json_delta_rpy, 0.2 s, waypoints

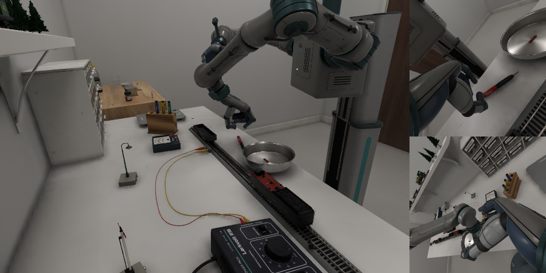R 455 3 282, -31 93 -20, 85 17 -50, 93, tips 15 -10 122, 21 103 119, 4 105 123, -13 105 119, -28 101 98. L 393 130 47, 0 0 -100, 100 1 0, 8, tips 18 -28 104, 18 -67 105, 6 -36 87, -8 -31 78, -18 -32 70. Camera 523 945 364, 0 -92 -38, -100 3 -5

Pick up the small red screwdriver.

{"right": {"position": {"x": -0.1, "y": 0.0, "z": -0.1}}, "left": {"position": {"x": 0.4, "y": -1.1, "z": -0.2}, "rotation": {"roll": 0.1, "pitch": 0.0, "yaw": -0.4}, "thumb": {"thumb_x": 0.0, "thumb_y": -0.1, "thumb_z": 0.3}, "index": {"index_x": 0.1, "index_y": -0.3, "index_z": 0.1}, "middle": {"middle_x": 0.0, "middle_y": 0.0, "middle_z": 0.1}, "ring": {"ring_x": 0.0, "ring_y": 0.3, "ring_z": -0.7}, "little": {"little_x": 1.2, "little_y": -0.4, "little_z": 0.0}}}
